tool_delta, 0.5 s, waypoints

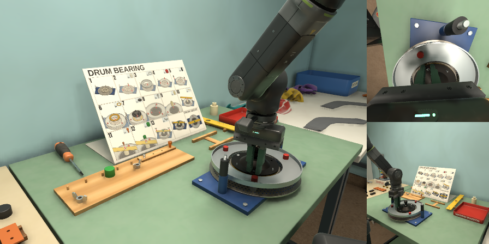R 190 335 585, 0 100 0, -84 0 54, 13. Base. Camera 1239, 1 34 94, 100 -2 0

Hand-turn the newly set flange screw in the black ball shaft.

R497495502500500375500 B500500500
